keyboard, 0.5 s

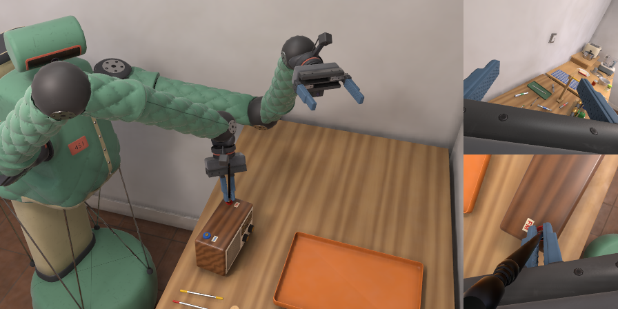R -11 1029 1066, 11 90 -42, -97 0 -26, 9. L 233 636 967, 31 7 -95, -95 -7 -32, 110. Base. Camera 1171, 0 63 77, 100 0 0

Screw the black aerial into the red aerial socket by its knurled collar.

R> a1 e9 x9
